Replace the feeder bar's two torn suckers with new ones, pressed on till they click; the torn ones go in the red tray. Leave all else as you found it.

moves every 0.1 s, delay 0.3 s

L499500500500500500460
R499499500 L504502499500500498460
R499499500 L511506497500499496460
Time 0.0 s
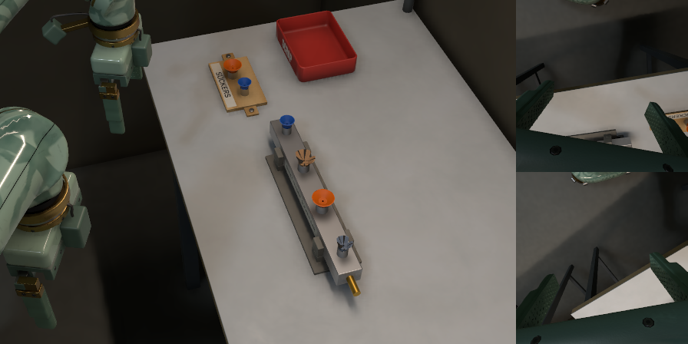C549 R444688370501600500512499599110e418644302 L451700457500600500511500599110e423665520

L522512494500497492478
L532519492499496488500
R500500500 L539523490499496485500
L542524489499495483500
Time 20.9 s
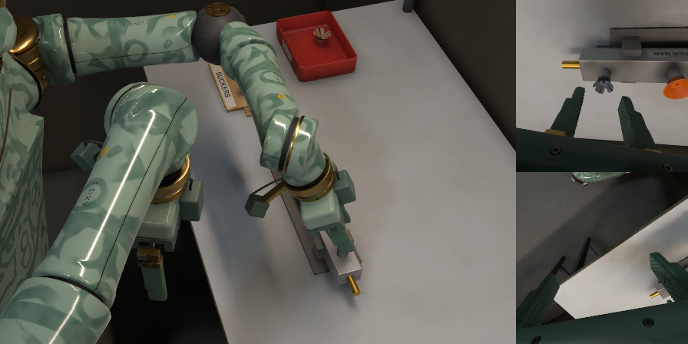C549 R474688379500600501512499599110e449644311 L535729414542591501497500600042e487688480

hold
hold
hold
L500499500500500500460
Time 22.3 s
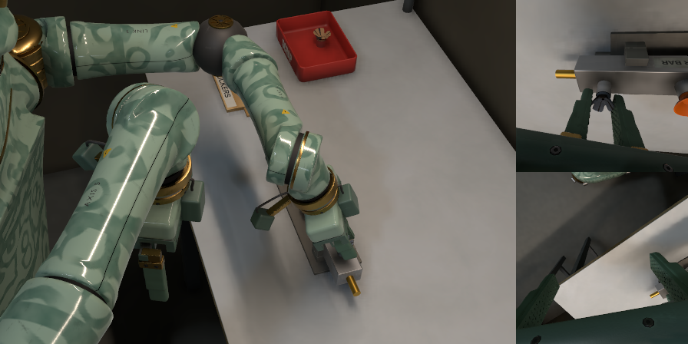C549 R474688379500600500512499599110e449644311 L536729414542591501497500600023e487689480

L497490546500496500500
L497498555500495500500
L497501558500495501500
L497502558501495501500
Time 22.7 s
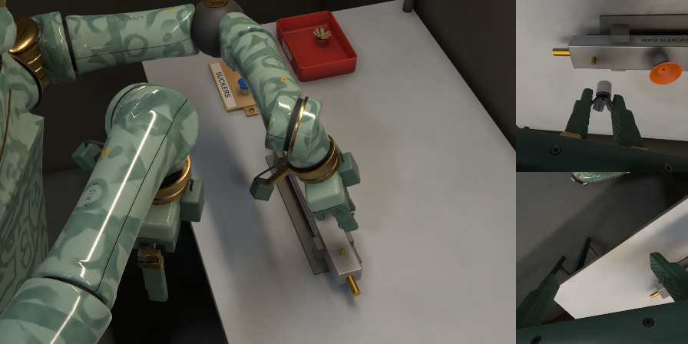C549 R474688379500600501512499599110e449644311 L536720426543590502494500600023e484685490

L497501558501495500500
L496501558501494500500
L496501558500494501500
L497501558500495501500
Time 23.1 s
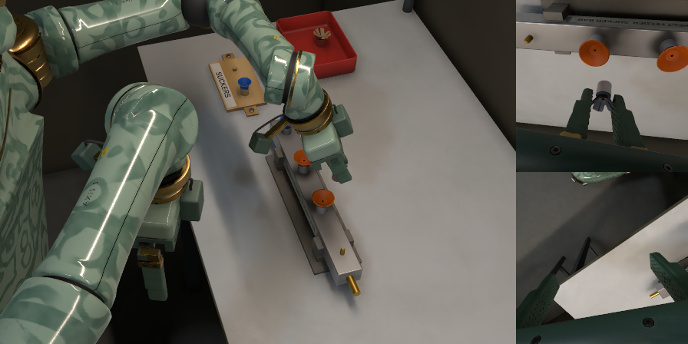C549 R474688379500600501512499599110e449644311 L535721450542590505487500599023e476686509

L497500558500495500500
L496500558501495500500
L496500558501495500500
L497501558501494500500
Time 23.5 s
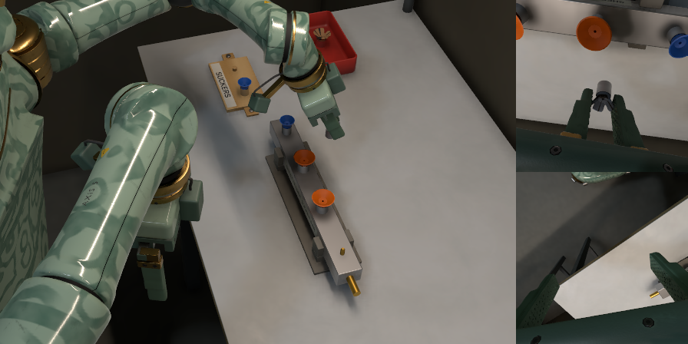C549 R474688379500600501512499599110e449644311 L534722474541591508480501598023e465687523

L497501559500494500500
L496501558500495500500
L496501557500495500500
L496500558501495500500
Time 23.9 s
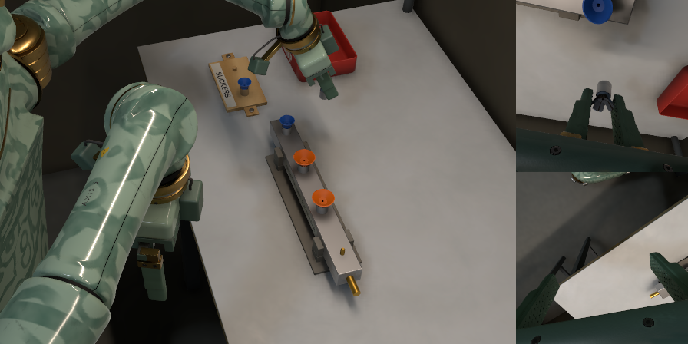C549 R474688379500600501512499599110e449644311 L533722499540591512472500596023e453688533

L496500558501495500500
L496502557501495500500
L497505553500494500500
L497512540
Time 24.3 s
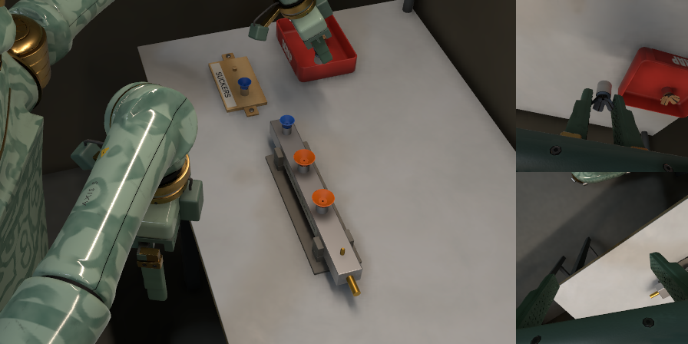C549 R474688379500600501512499599110e449644311 L532723523539591514466500594023e444688538

L498518523501498499500
L499517508
L499509501
hold
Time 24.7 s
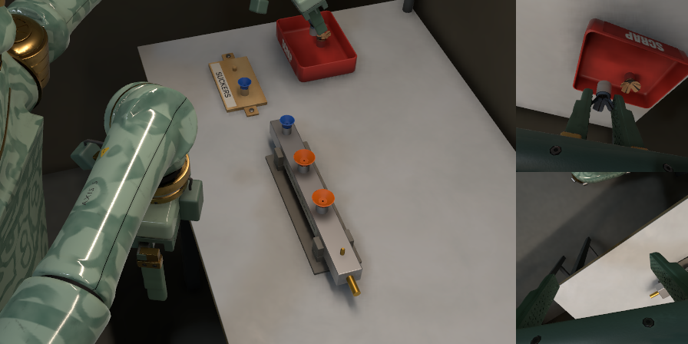C549 R474688379500600501512499599110e449644311 L531726539538591516461500592023e439689541

hold
hold
L499508499
L499517499
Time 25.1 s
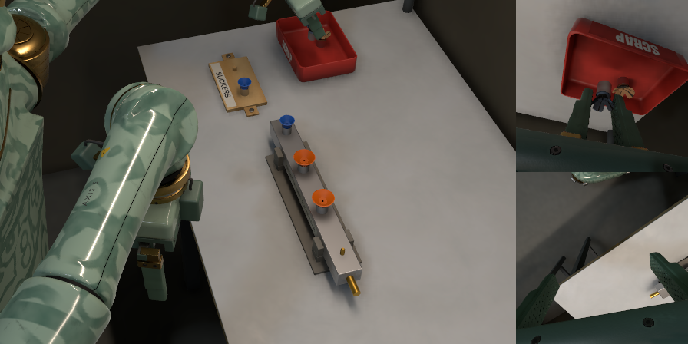C549 R474688379500600500512499599110e449644311 L531730540539590517460500592023e438690541

L499526499
L499529500
L498526499
L498519500
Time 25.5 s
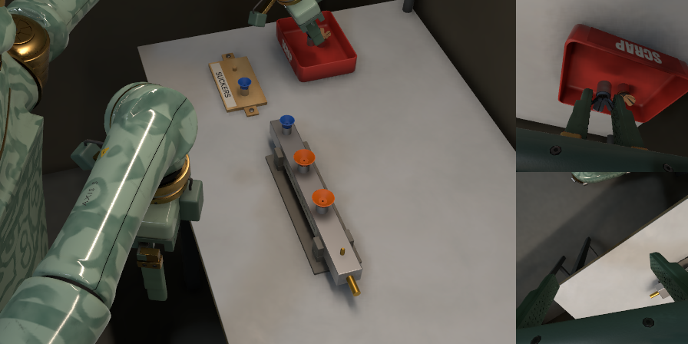C549 R474688379500600500512499599110e449644311 L531736540539590517460500592023e438691541

L499510500
L500503500499500500516
hold
L500499500500500500500
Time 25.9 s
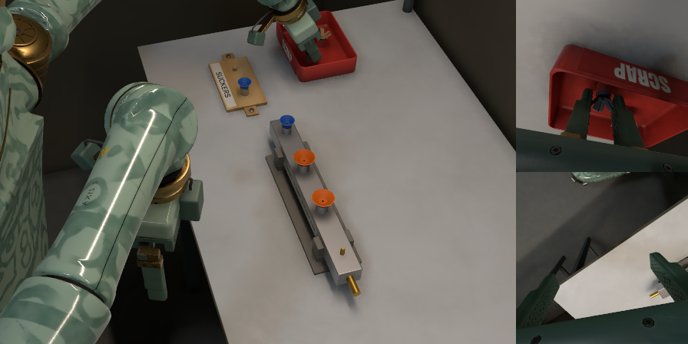C549 R474688379500600500512499599110e449644311 L530745540539590517460500592023e438692541

hold
L499498500
L499490500
L498480499
L493470495500500500503
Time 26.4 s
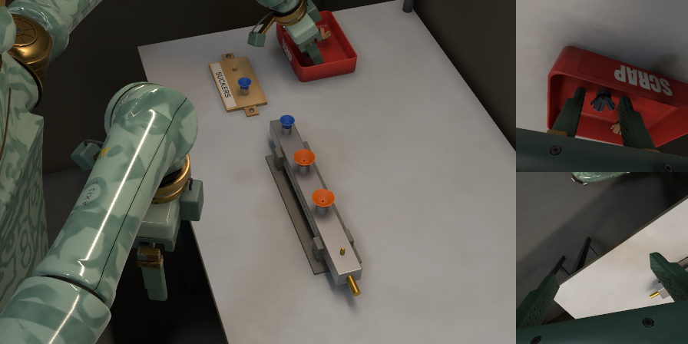C549 R474688379500600500512499599110e449644311 L530745540539591517460500592039e438692541

L486467489
L474477480500501500500
L462490472
L456498467500501500500
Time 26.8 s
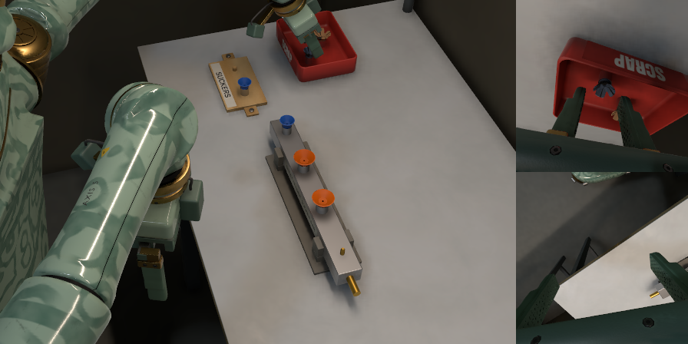C549 R474688379500600500512499599110e449644311 L528736539539590517460500592039e435690542

L455500466500502500500
L455500466
L457500468499501501500
L466500474499501501500e483498502
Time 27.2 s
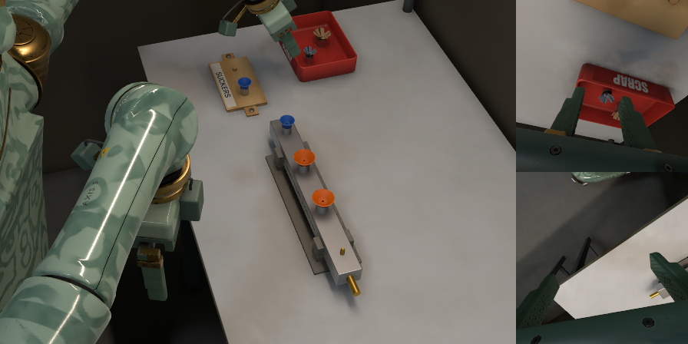C549 R474688379500600500512499599110e449644311 L513732527540590517461500592042e423686545

L475500481
L487500490
L495501497
hold
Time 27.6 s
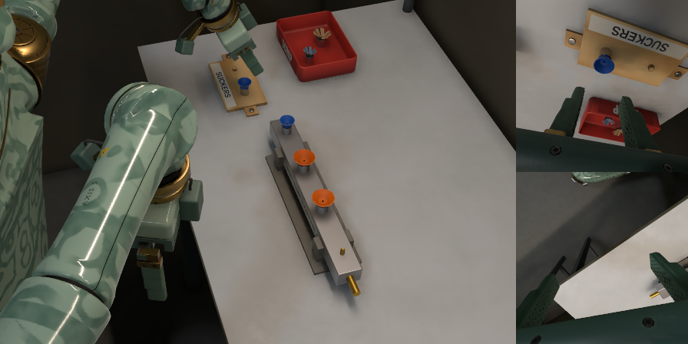C549 R474688379500600500512499599110e449644311 L497732515540590516463500593042e415685546

hold
L501507500
L502516501
L503522502
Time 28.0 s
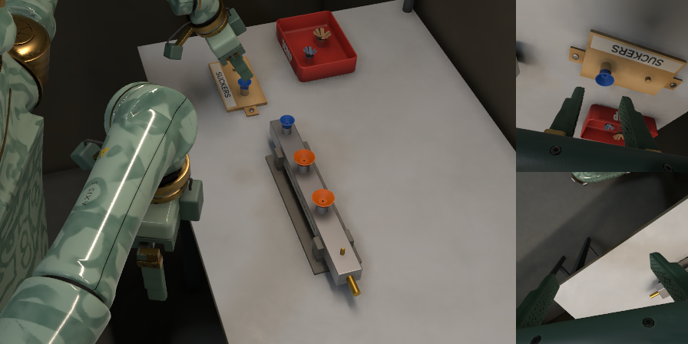C549 R474688379500600500512499599110e449644311 L495732514540590516463500593042e414685546

L504522502
L503519502
L503515502
L501509501
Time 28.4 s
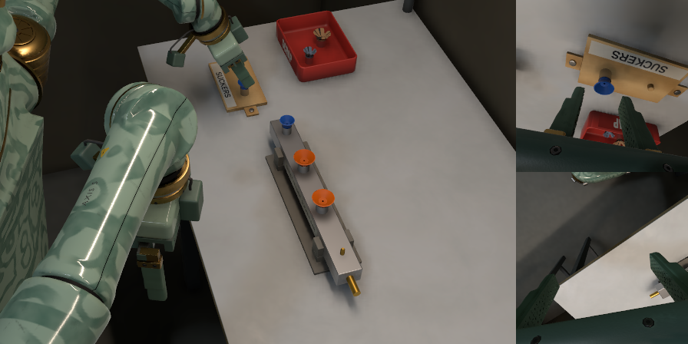C549 R474688379500600500512499599110e449644311 L497739515539591516463500593042e416685546

hold
hold
L500499500500500500460
L500499500500500500460
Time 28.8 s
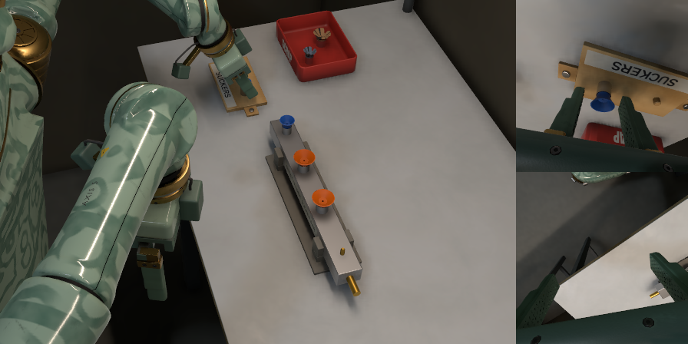C549 R474688379500600500512499599110e449644311 L498744515539591516463500593042e417686546

L500500500500500500472
hold
L499499500
L499493500
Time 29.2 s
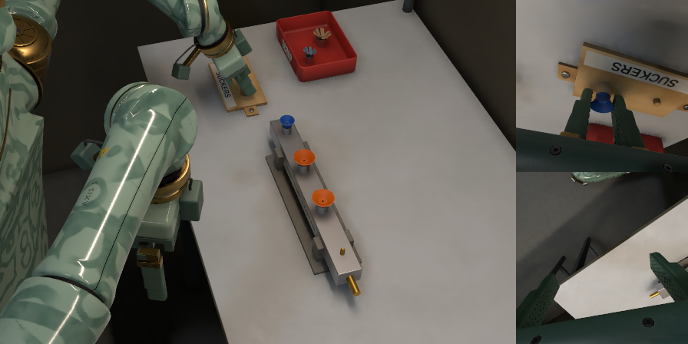C549 R474688379500600500512499599110e449644311 L498744515539591516463500593024e417686546

L500485500
L500474500
L500463498
L502455493
L506454484
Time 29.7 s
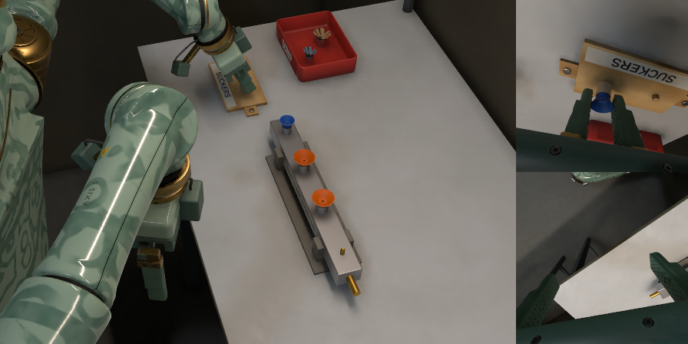C549 R474688379500600500512499599110e449644311 L498739515539591516463500593024e416685546

L513467469500503500500
L518483455500505500500
L521495448500506500500
L521499446500506500500e554506481
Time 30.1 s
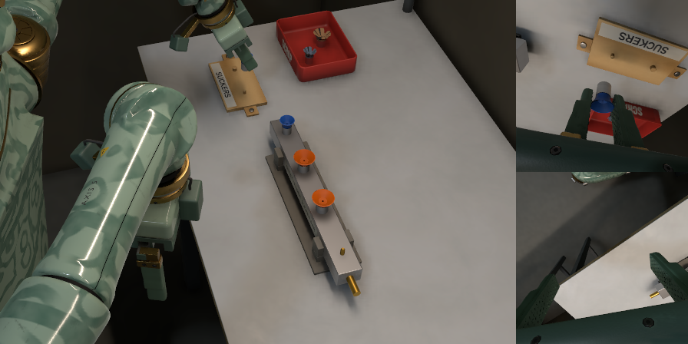C549 R474688379501600500512500599110e449644311 L500722508540591515465500594024e424686545

L521500446499506500500e553503476
L520499446499505499500
L520500446499505500500
L520500446500506500500
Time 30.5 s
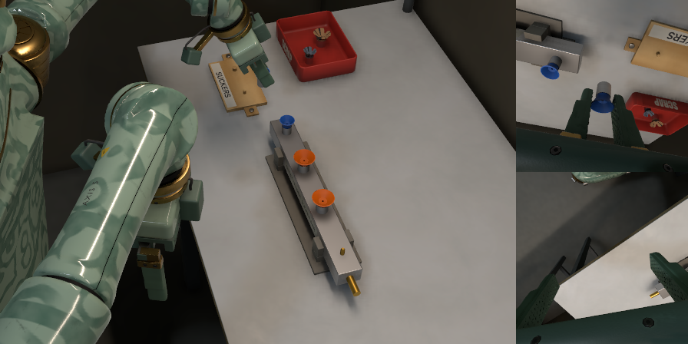C549 R474688379501600500512500599110e449644311 L509720487540591512473500596024e446689537

L520500446500506499500
L520500447500505499500
L520499447499505499500
L520499446499506500500
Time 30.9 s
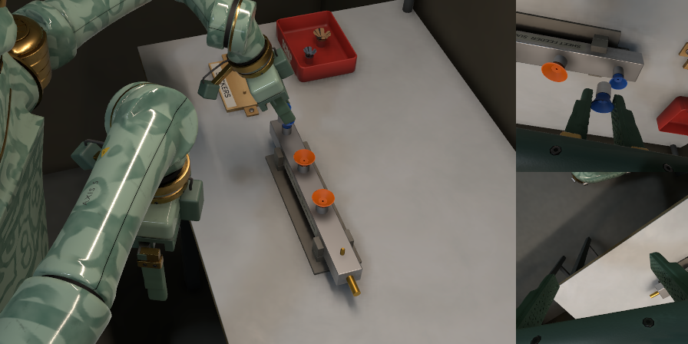C549 R474688379501600500512500599110e449644311 L516721467541591509479499598024e465689523

L520499446499506500500e528504455
L520500447500506499500e525505453
L520500448500505499500e521505452
L520500448499505499500
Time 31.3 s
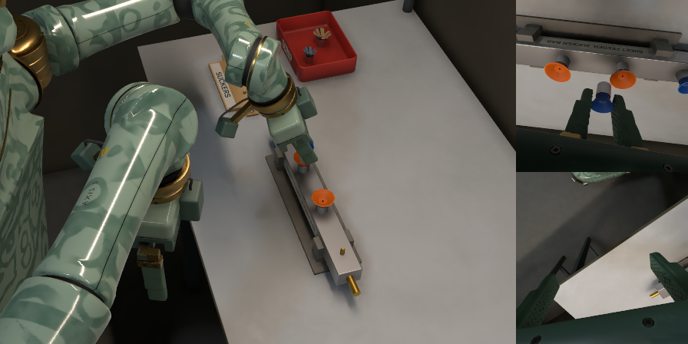C549 R474688379501600500512500599110e449644311 L526720442541591505487500599024e479689504

L518501453499505499500
L515504461499505499500
L509510475
L505515488
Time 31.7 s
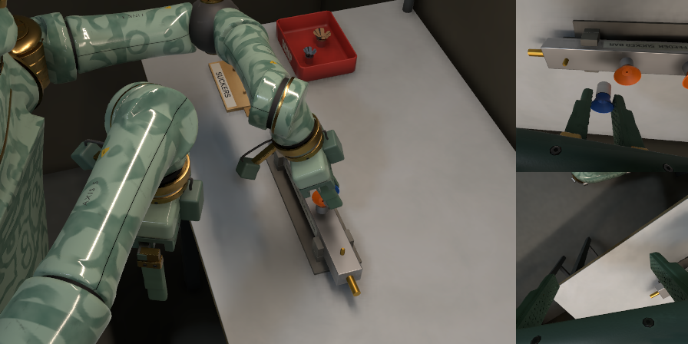C549 R474688379501600500512500599110e449644311 L534721421542591503494499600024e486690484

L502512497
hold
hold
hold
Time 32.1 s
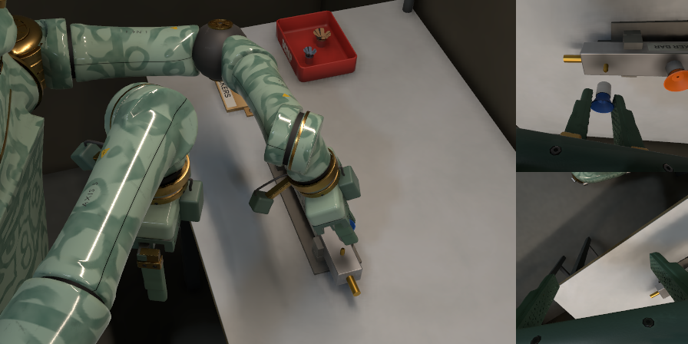C549 R474688379500600500512499599110e449644311 L536725414542591501497500600024e487694478

L499505501
L498511501
L498513501
L499511500
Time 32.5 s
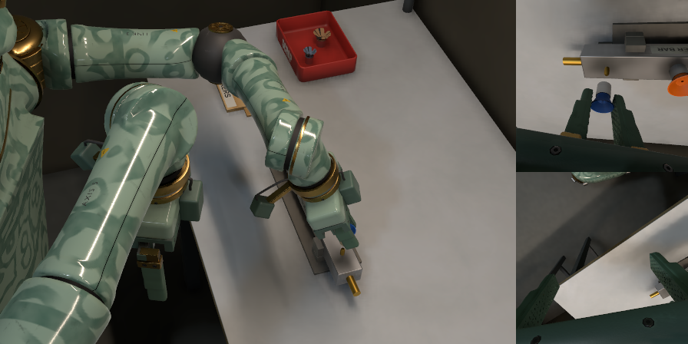C549 R474688379500600501512499599110e449644311 L536727414543590501497500600024e487694478

L499511500
L499510500
L499510500
L499510500
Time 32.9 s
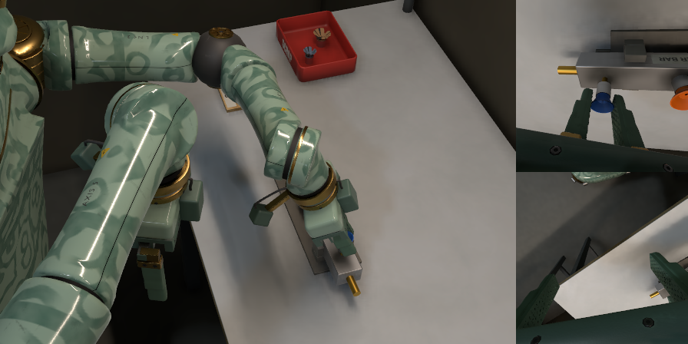C549 R474688379500600501512499599110e449644311 L536732414543591501497500600024e486698479

L499512500
L499516500
hold
hold
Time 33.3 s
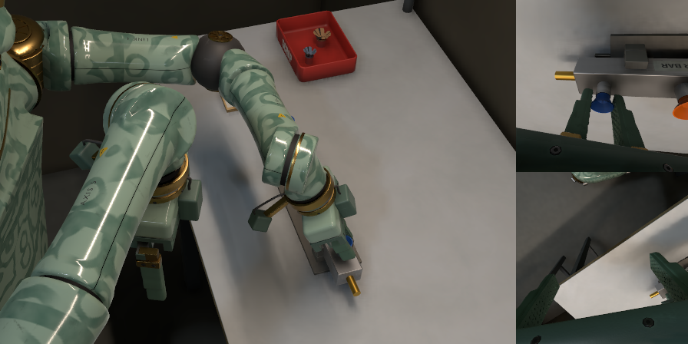C549 R473688379501600501512499599110e449644311 L536733414544590501497501600024e486699479

hold
L499508501
L499502501
L499499501
L500497500
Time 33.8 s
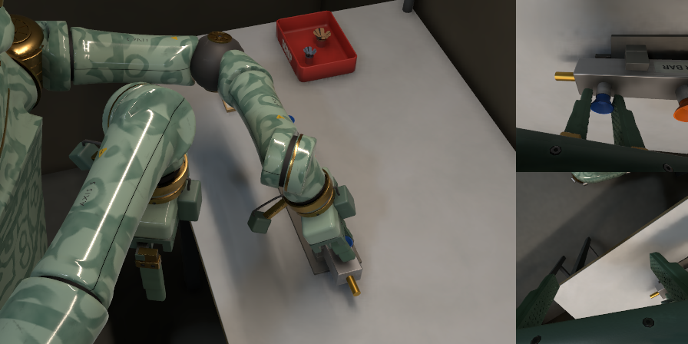C549 R473688379501600501512499599110e449645311 L536734414544590501497501600024e486700479

hold
hold
L500496501
hold
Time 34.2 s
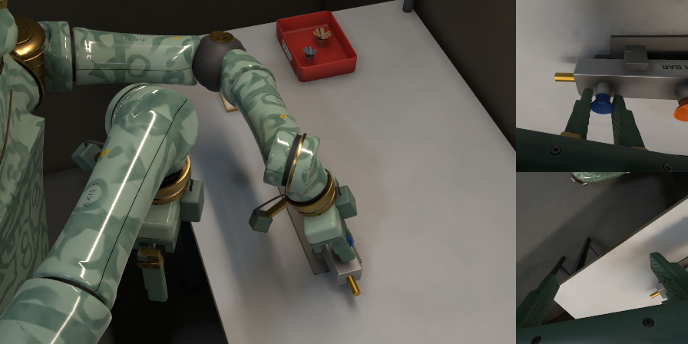C549 R474688379500600501512499599110e449645311 L536734414542591501497500600024e486699479

L500496501500500500520
hold
L499498500
hold
L499499499
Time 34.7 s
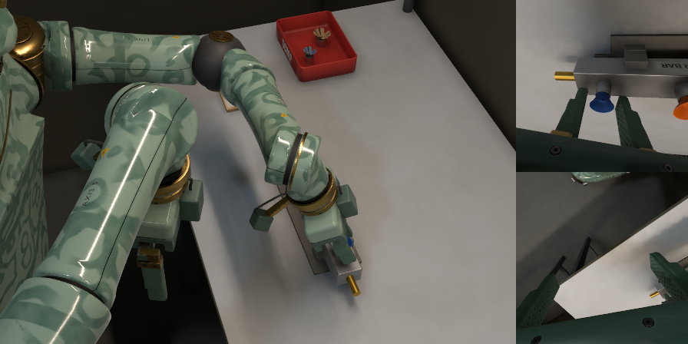C549 R474688379501600500512499599110e449644311 L536733414542591501497501600044e486698479

L499490500
L498480501500500500540
L495469504501500500540
L489462507501500500540
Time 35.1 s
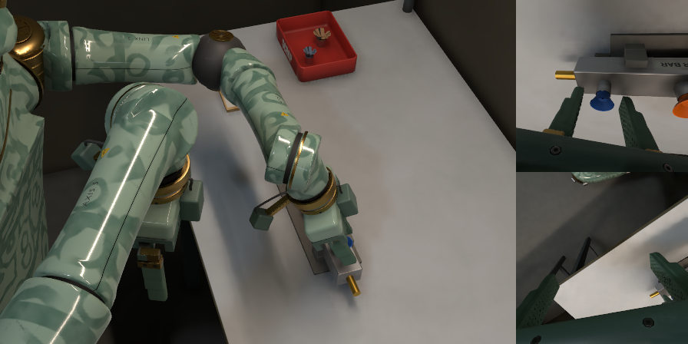C549 R474688379500600500512499599110e449644311 L536732414542591501497500600044e486698479

L479462514500500500526
L471467520
L472476520500500500500e494482523
L480484514
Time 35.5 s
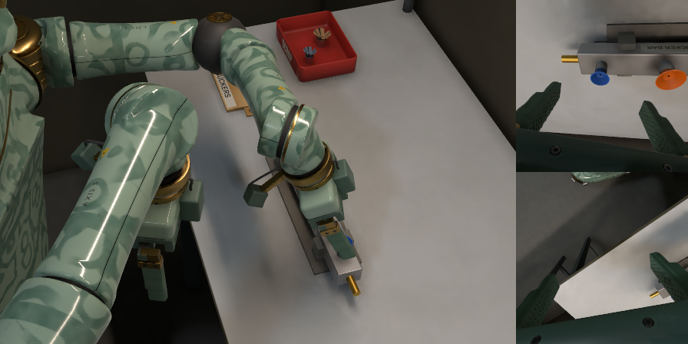C549 R474688379500600501512499599110e449644311 L530716418542591501497500600110e486688482

L489492507
hold
hold
hold
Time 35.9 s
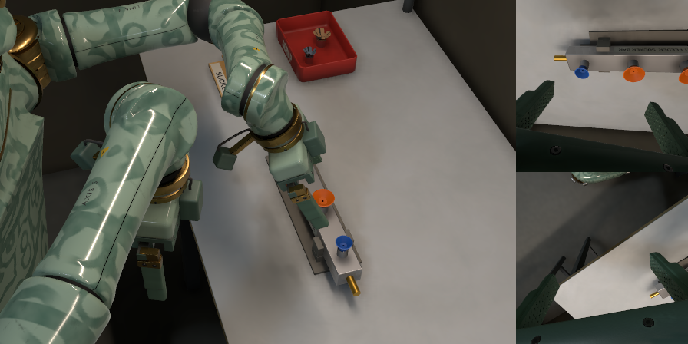C549 R474688379500600501512499599110e449645311 L523710423543590501497500600110e484682490

hold
hold
hold
hold
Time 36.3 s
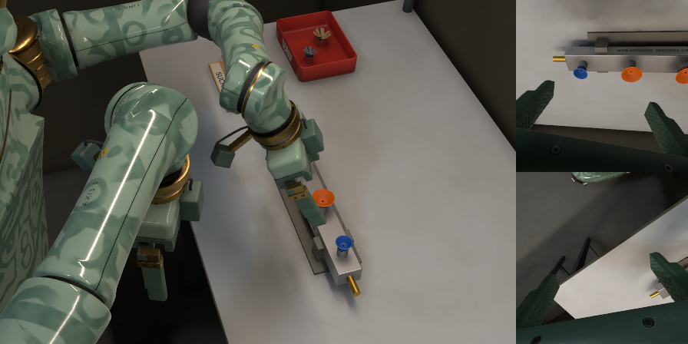C549 R474688379500600501512499599110e449644311 L523710423542591501497500600110e484682490

hold
hold
hold
hold
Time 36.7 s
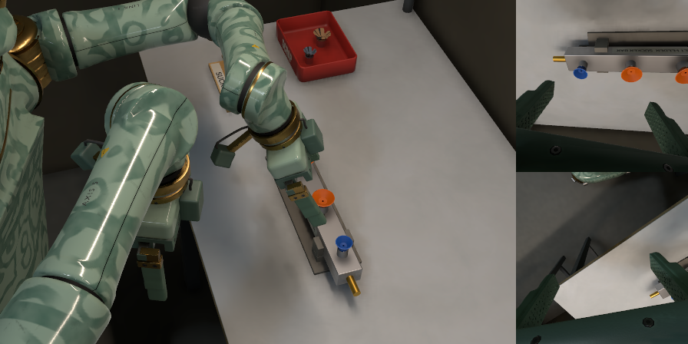C549 R474688379500600500512499599110e449644311 L523710423542591501497500600110e484682490

hold
hold
hold
hold
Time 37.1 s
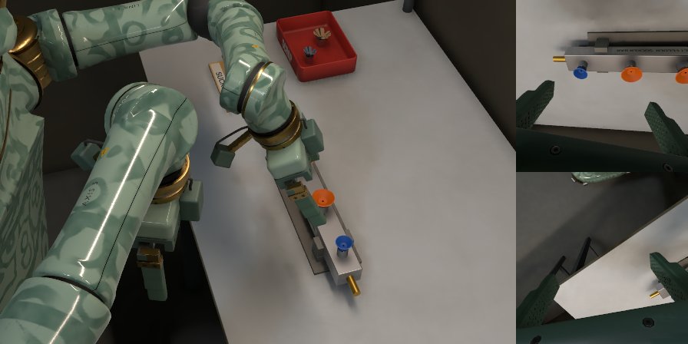C549 R474688379500600500512499599110e449644311 L523710423542591501497500600110e484682490

done
